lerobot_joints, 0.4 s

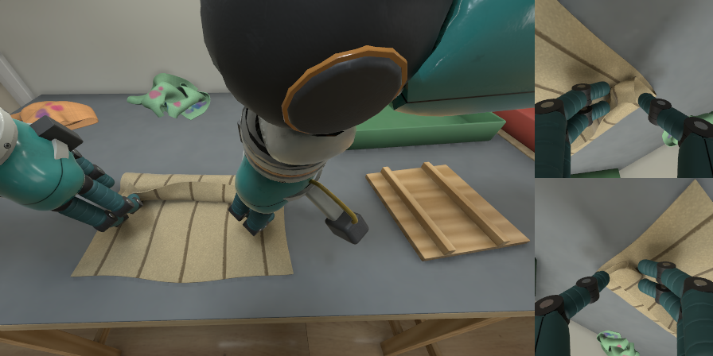R joints 66 29 -78 117 35 -93 -37, 379 -10 40, 44 2 -90, -65 70 -30, 30, tips 0 -24 145, 12 23 147, -12 23 147. L joints 62 66 -83 133 -147 73 138, 386 207 40, 46 0 -89, 62 71 33, 29, tips 0 24 145, 12 -23 147, -12 -23 146. Torso joints 486. Base. Head 0 45. Camera 189 0 265, 71 0 -71, 0 -100 0
{"right_j1.pos": 66.0, "right_j2.pos": 29.2, "right_j3.pos": -78.4, "right_j4.pos": 117.2, "right_j5.pos": 35.5, "right_j6.pos": -93.0, "right_j7.pos": -36.7, "right_grip.pos": 24, "right_thumb_x.pos": 0.0, "right_thumb_y.pos": -24.0, "right_thumb_z.pos": 145.4, "right_index_x.pos": 11.5, "right_index_y.pos": 22.9, "right_index_z.pos": 146.8, "right_middle_x.pos": -11.5, "right_middle_y.pos": 22.9, "right_middle_z.pos": 146.5, "left_j1.pos": 61.8, "left_j2.pos": 65.9, "left_j3.pos": -83.4, "left_j4.pos": 132.7, "left_j5.pos": -147.4, "left_j6.pos": 73.1, "left_j7.pos": 137.9, "left_grip.pos": 23, "left_thumb_x.pos": 0.0, "left_thumb_y.pos": 23.9, "left_thumb_z.pos": 145.5, "left_index_x.pos": 11.5, "left_index_y.pos": -22.8, "left_index_z.pos": 146.8, "left_middle_x.pos": -11.5, "left_middle_y.pos": -22.5, "left_middle_z.pos": 146.2, "t1.pos": 485.6, "forward.pos": 0.0, "left.pos": 0.0, "turn_left.pos": 0.0, "pan.pos": -0.1, "tilt.pos": 45.0}

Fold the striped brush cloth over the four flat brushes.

{"right_j1.pos": 68.4, "right_j2.pos": 30.2, "right_j3.pos": -72.1, "right_j4.pos": 114.8, "right_j5.pos": 48.8, "right_j6.pos": -93.5, "right_j7.pos": -41.6, "right_grip.pos": 35, "right_thumb_x.pos": 0.0, "right_thumb_y.pos": -31.0, "right_thumb_z.pos": 145.4, "right_index_x.pos": 11.5, "right_index_y.pos": 29.9, "right_index_z.pos": 146.8, "right_middle_x.pos": -11.5, "right_middle_y.pos": 29.9, "right_middle_z.pos": 146.5, "left_j1.pos": 68.0, "left_j2.pos": 67.4, "left_j3.pos": -80.5, "left_j4.pos": 129.8, "left_j5.pos": -128.0, "left_j6.pos": 72.5, "left_j7.pos": 130.0, "left_grip.pos": 34, "left_thumb_x.pos": 0.0, "left_thumb_y.pos": 30.9, "left_thumb_z.pos": 145.4, "left_index_x.pos": 11.5, "left_index_y.pos": -29.8, "left_index_z.pos": 146.8, "left_middle_x.pos": -11.5, "left_middle_y.pos": -29.5, "left_middle_z.pos": 146.2, "t1.pos": 485.6, "forward.pos": 0.0, "left.pos": 0.0, "turn_left.pos": 0.0, "pan.pos": -0.3, "tilt.pos": 44.9}
